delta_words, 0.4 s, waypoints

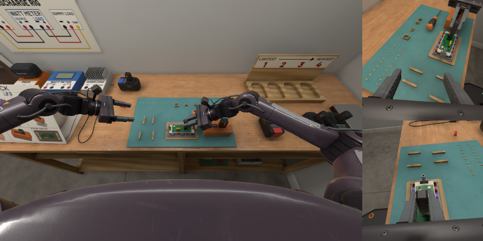R 23 545 325, -82 57 0, 0 0 100, 17. L -233 488 347, 74 61 27, 35 0 -94, 73. Base. Head 0 58. Camera 1529, 0 85 53, 100 0 0

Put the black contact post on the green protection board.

R down 1 away 2 close 8 L right 0 B500500500 E499500
